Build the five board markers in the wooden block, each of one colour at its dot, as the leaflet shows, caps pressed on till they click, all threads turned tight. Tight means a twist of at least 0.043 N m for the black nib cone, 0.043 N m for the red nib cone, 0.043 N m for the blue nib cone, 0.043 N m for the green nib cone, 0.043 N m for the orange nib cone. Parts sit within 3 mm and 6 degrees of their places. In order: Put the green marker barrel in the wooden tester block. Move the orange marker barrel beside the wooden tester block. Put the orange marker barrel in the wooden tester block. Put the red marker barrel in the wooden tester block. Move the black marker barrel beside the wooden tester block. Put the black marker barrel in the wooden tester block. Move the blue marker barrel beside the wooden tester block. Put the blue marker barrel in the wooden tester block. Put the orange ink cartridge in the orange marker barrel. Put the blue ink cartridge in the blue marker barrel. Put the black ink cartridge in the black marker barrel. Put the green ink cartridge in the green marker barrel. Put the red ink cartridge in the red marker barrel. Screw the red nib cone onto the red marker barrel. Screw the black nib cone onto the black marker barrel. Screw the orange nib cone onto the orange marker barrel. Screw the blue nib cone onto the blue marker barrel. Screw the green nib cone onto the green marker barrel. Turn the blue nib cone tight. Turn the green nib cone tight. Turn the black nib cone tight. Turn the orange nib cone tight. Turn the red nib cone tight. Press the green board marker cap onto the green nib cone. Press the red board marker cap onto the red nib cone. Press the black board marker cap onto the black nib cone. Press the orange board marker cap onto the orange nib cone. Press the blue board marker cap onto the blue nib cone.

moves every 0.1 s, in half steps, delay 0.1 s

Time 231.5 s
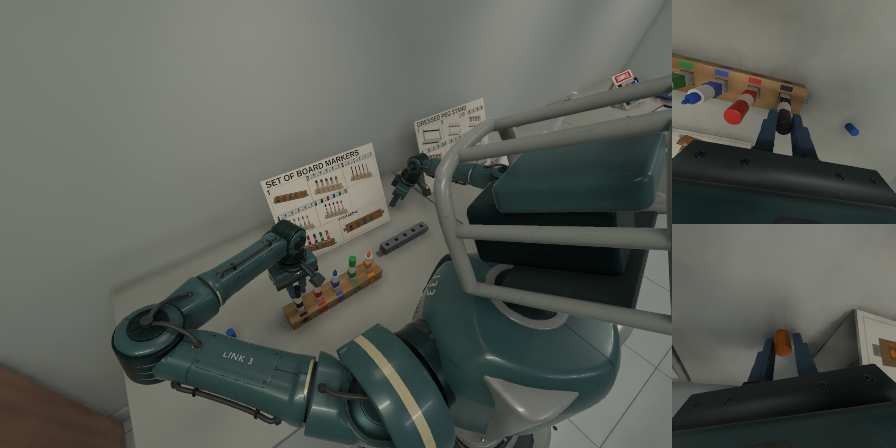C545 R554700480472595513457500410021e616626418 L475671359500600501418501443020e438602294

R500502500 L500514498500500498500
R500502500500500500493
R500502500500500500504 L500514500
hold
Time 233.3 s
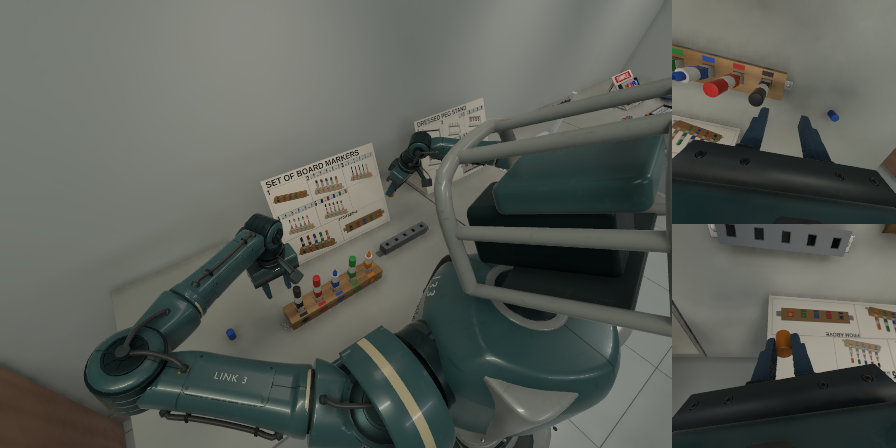C545 R543663450476595519438500421020e629608417 L462663354500600501418501443042e437600284

R455478376498520500500 L394546460
R457486376498520500500 L401558463498502500500
R456492378498518500500 L409568465e501520473
R456500378500518500500 L425578472e501516484
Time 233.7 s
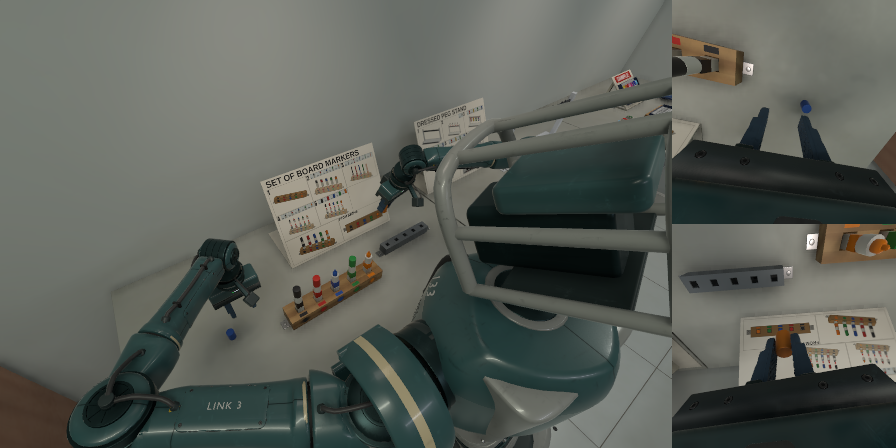C545 R534659424478595522427499431020e623605418 L440673346501600500418501443042e436606272

R457508378500518500500 L443580479
R461518385500516500500 L469564488
R463524395498514500500e414500497 L489542496
R476526431 L498518500
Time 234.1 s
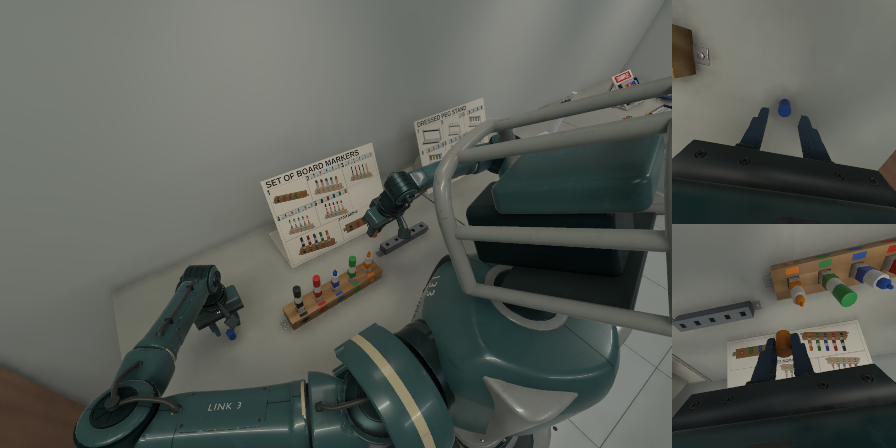C545 R525661399481595524420500440020e606603419 L429688342501600500418501443042e436610271

R489526465 L500506500
R496516489
hold
R500500500
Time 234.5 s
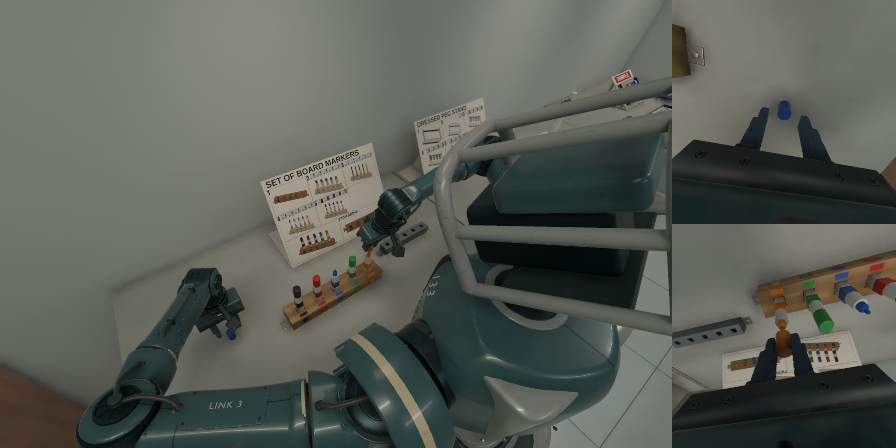C545 R523665392482595524418499442020e597604418 L429690342501600500418501443042e436611271

hold
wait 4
L500498500
hold
hold
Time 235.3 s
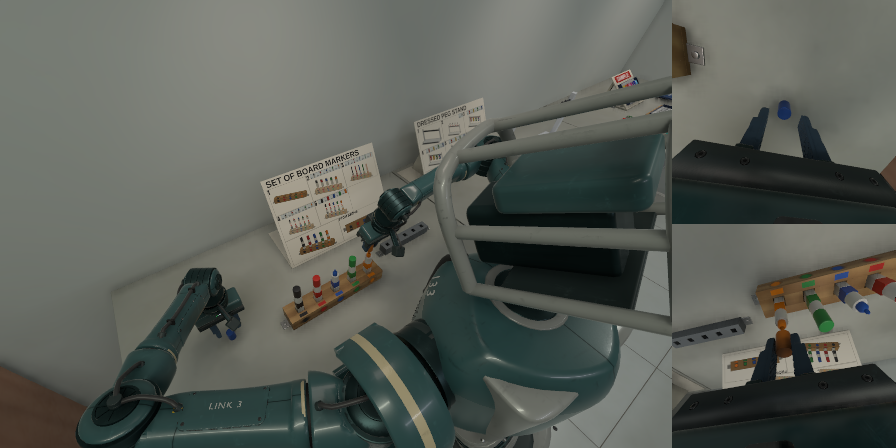C545 R523665392482595524418499442020e597604418 L429689342501600501418501443042e436610271

hold
R500510500 L500510500
R500520500 L500522500500498500500
R500526500 L500536500
R500528500 L500540500500500502472
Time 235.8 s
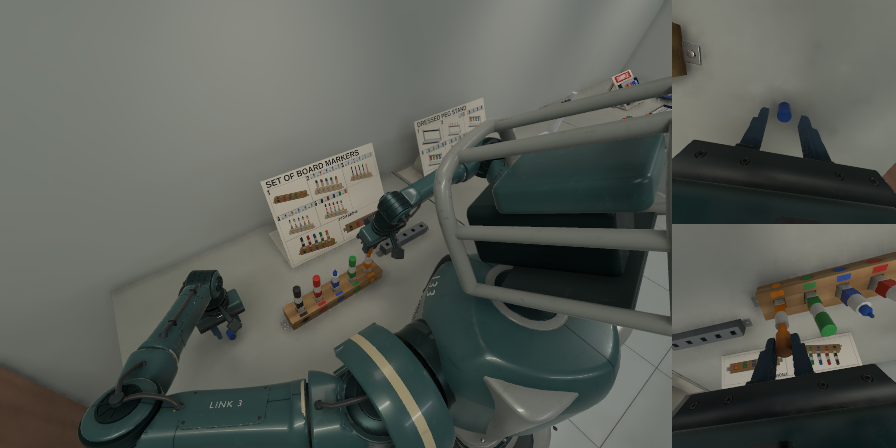C545 R523668392482595524418499442020e597606418 L429692342501600501418501442042e436611271

R500528500 L500534500
R500522500 L500522500
R500516500 L500510500
R502514500
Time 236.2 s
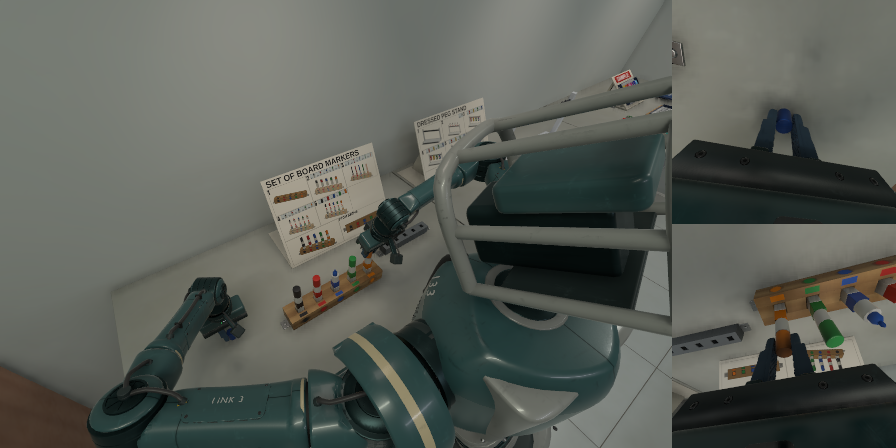C545 R523672392481595524418499442020e596609418 L429699343500600501418500442021e436613273

R502516500
L500504500500500498493
L500504500500500498504
R502514500500500498500
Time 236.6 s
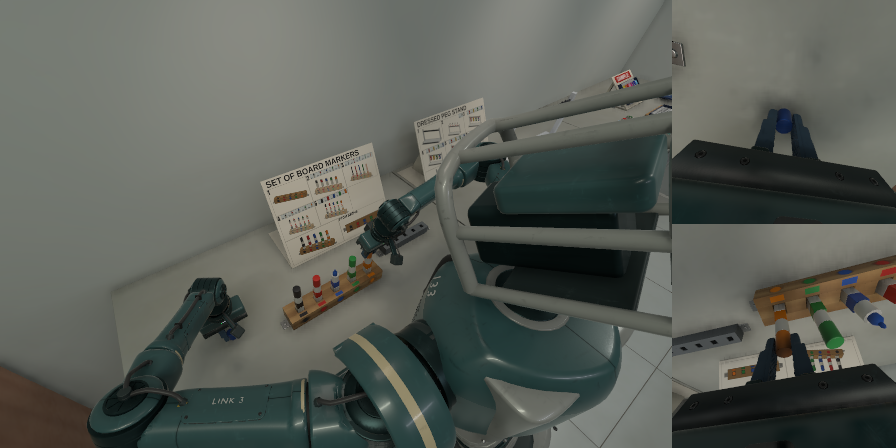C545 R523673392481595525418499442020e596609418 L429699342500600501418501442020e436614273

hold
L500504500500500500500
hold
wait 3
R500508502498500498522 L500486500
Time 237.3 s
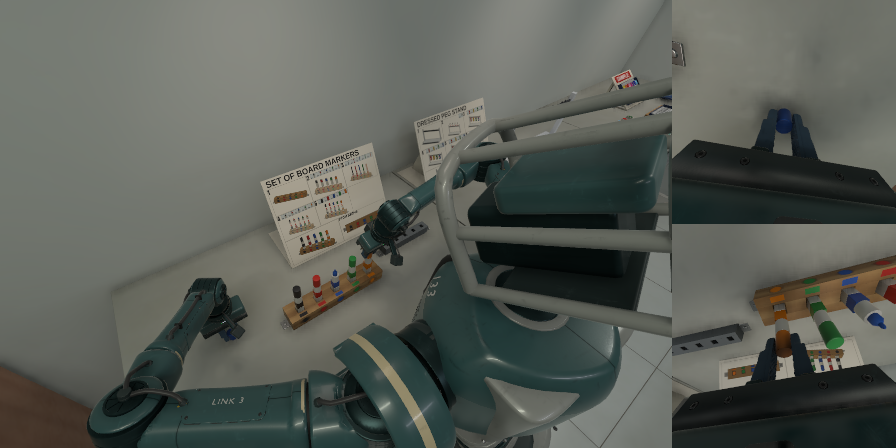C545 R523673391481595525418499442020e596609418 L429699342500600501418501442020e436614273

R500502502 L505464503
L521432512
R502492500 L541408520e502466500
R502482500 L561404531
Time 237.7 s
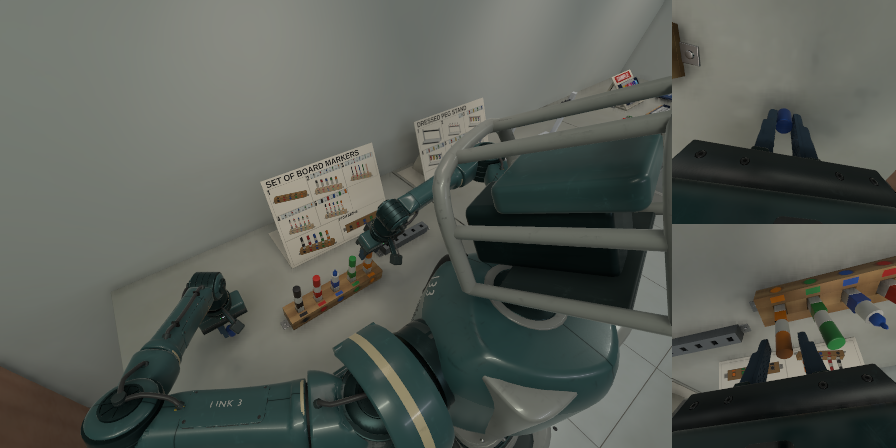C545 R523673392482595524418499442042e596609419 L431691343500600501418501443020e436612271

R505466503500502500500 L578414542
R525448513494510499500e531468502 L589428546
R552438524487522498500 L597436548
R583452539481534496500 L601442549
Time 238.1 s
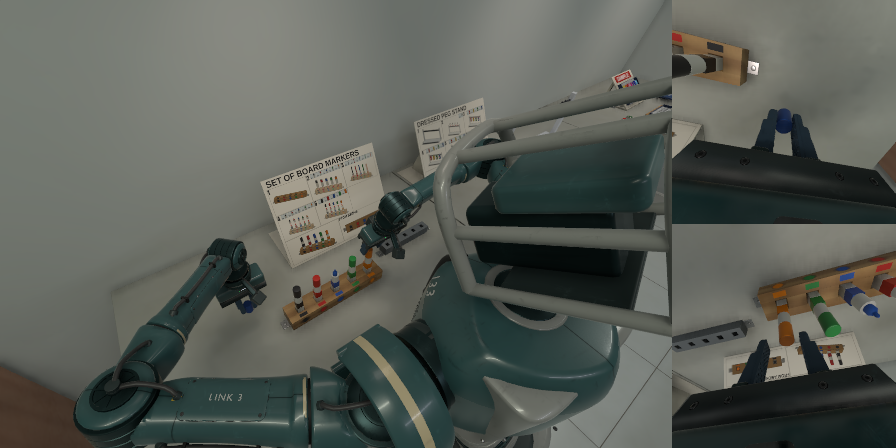C545 R525666393483596523417498445042e599605419 L447673351500600501418500443020e436605277

R605478548476542494500 L604450551e509470576
R612500553474546493500 L606458552e514468583
R615514555476546491500 L609464556e522470591
R605530548477544488500 L609474556e529476594
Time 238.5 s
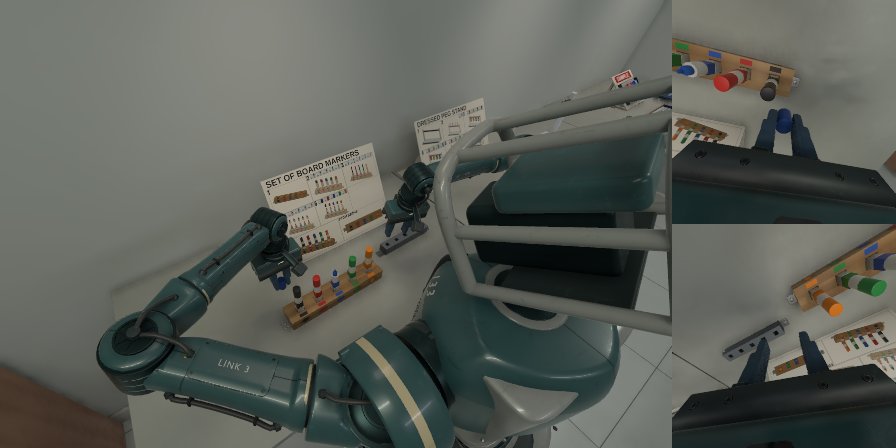C545 R545660402491599511404495471042e623604418 L469662361500600501418500443020e438598292

R590542541482538489500 L611484556e536484599
R558544527488524492500 L604502551e541490594
R527534513495512497500 L588522544
R507518503500504498500 L554532528
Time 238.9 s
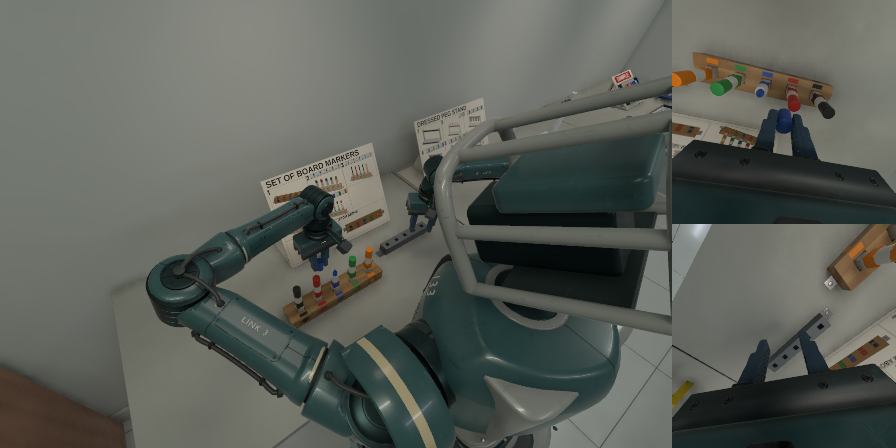C545 R564667411499600499400499498042e640608413 L493658372500600500418500443020e446594313

R500506500 L523530512
L505518503
R500500500 L500508500
hold
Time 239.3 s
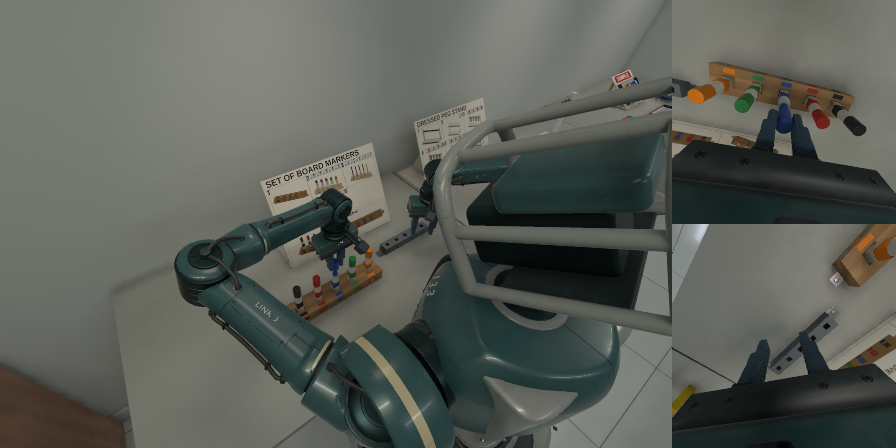C545 R565670411500600499400500500042e640609413 L500664375501600500418501443020e450597320

hold
hold
L498508500
L498518500
L500526500
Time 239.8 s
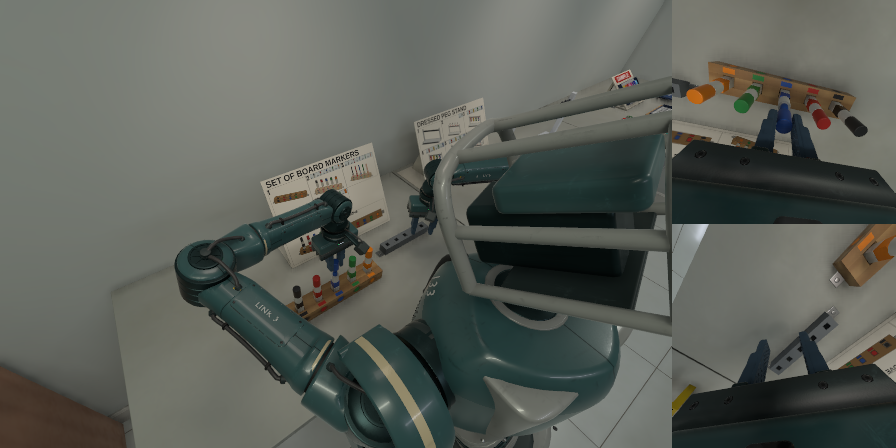C545 R565670411500600499400500499042e640609413 L500665376500600501418501443020e450597320

L500528500
L500526500
L500522500
L500518500
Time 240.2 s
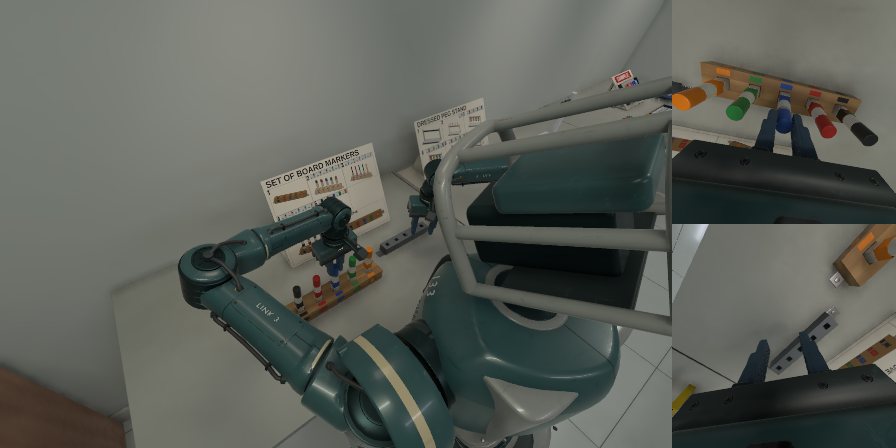C545 R565670411500600499400500499042e640609413 L500670376501600501418501443020e450600321

L500514500
hold
hold
L500506498500500500522
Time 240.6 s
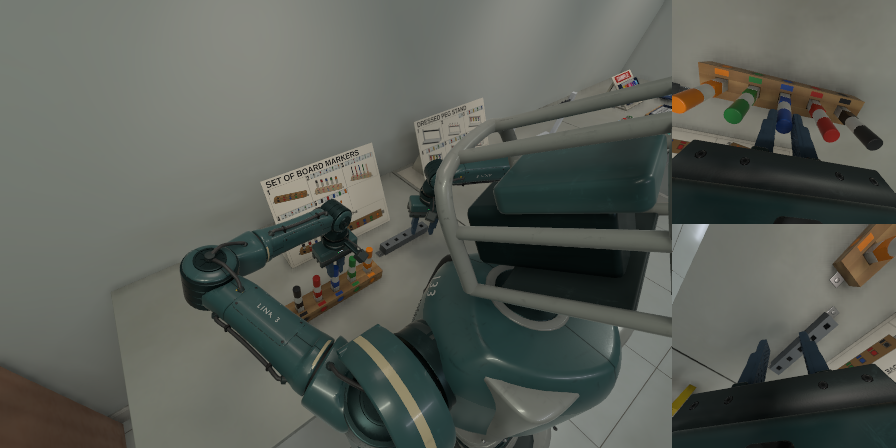C545 R565670411500600499400500499042e640609413 L500671376500600501418501443020e450601321

L500500498
hold
L500492500
L500480500e499486496
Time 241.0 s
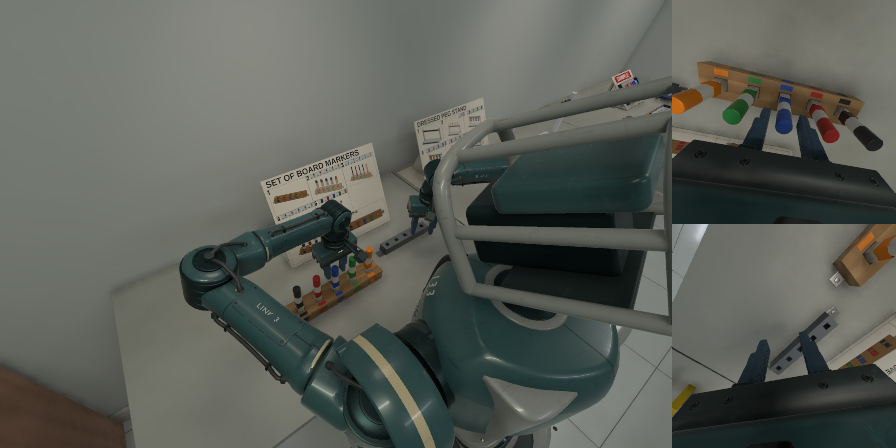C545 R565670411500600499400500499042e640609413 L500671376500600501418501443042e449601321

L495462497500496500500e498474490
L476442482500486500500e485464464
L452432463500476500500
L427442439500470500500
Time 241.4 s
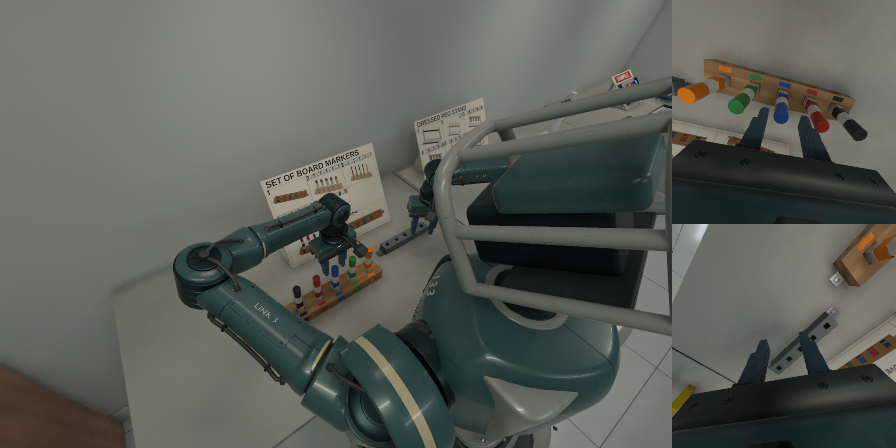C545 R565670411500600499400500499042e640609413 L498664374500600501421501439042e448597318

L410464424500468498500
L400480418498466498500
L400492418498466500500e474508379
L400502418498466500500e484514379
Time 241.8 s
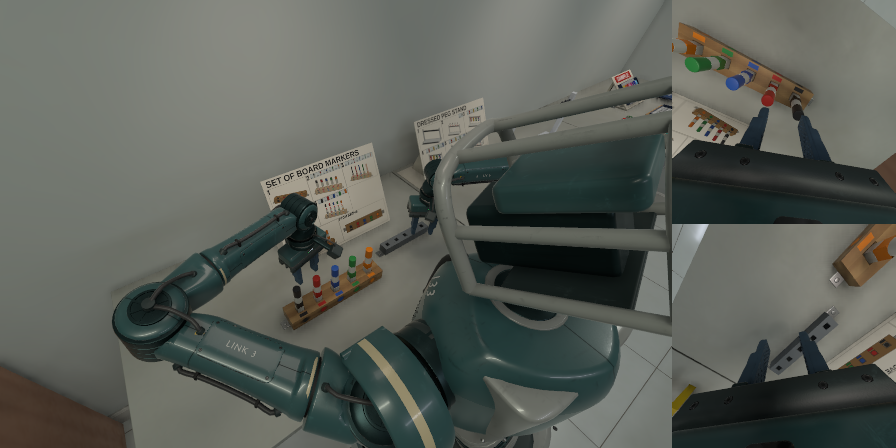C545 R565670411500600499400500499042e640609413 L480655360501600502437502422042e439595295

L398508416498466500500e492524377
L400518418498466500500e502530385
L401526420498466500500
L410540426498468500500
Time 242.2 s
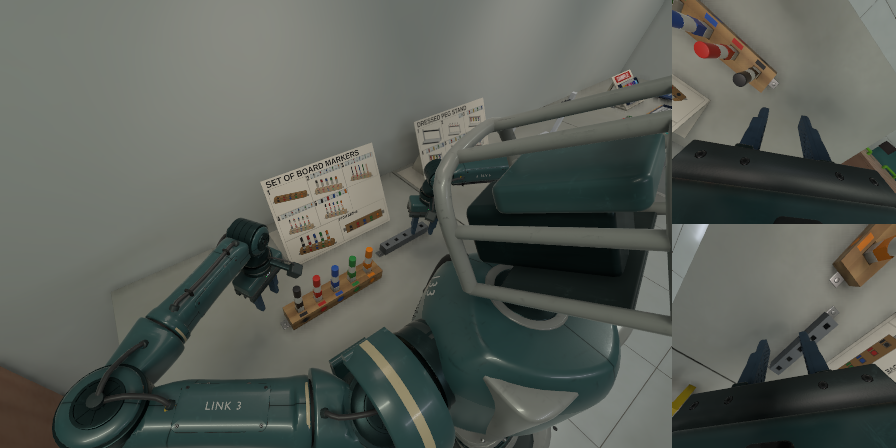C545 R565670411500600499400500499042e641609413 L458656342501600501459502409042e437599269

L422552434498472500500
L449548459500480502500
L476536480500490502500
L493518495
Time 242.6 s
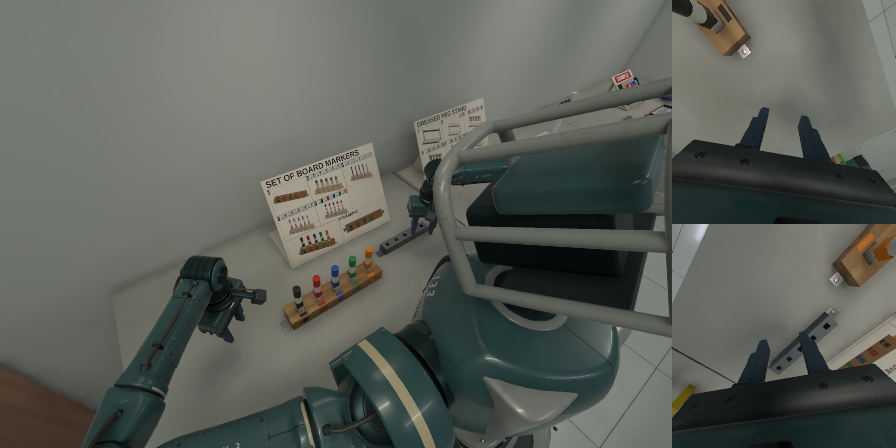C545 R565670411500600499400500499042e641609413 L442666330501600501478501403042e440606254

hold
hold
L500500500
hold
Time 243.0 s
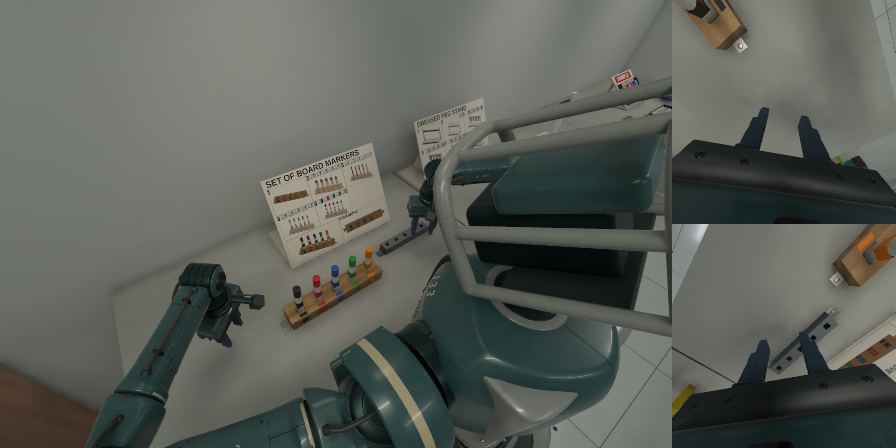C545 R565670411500600499400500499042e640609413 L441668329500600501479501402042e440607253

hold
hold
hold
hold
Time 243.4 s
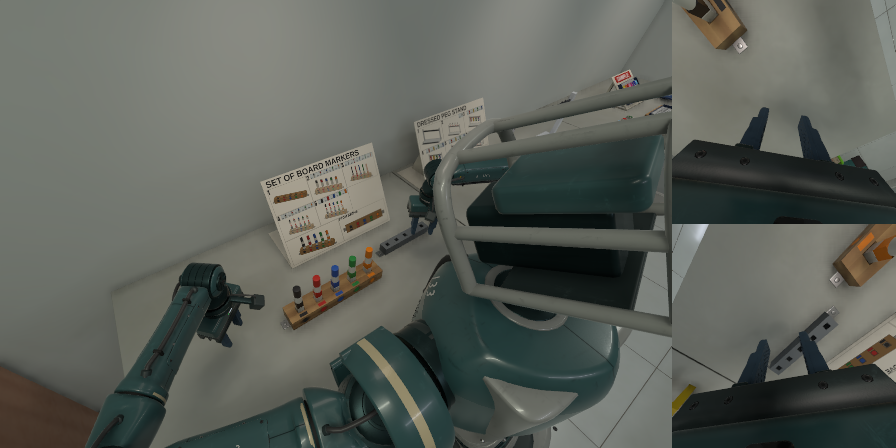C545 R565670411500600499400500499042e640609413 L441668329500600501479501402042e440607253

hold
hold
hold
hold
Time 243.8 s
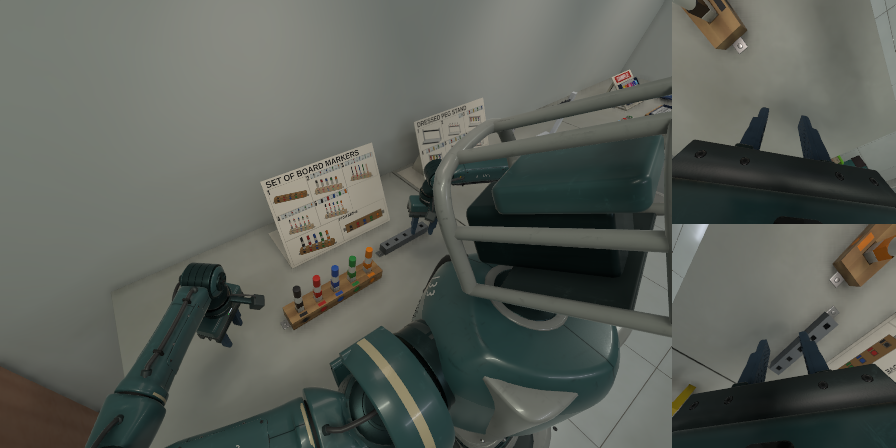C545 R565670411500600499400500499042e640609413 L441668329500600501479501402042e440607253

done
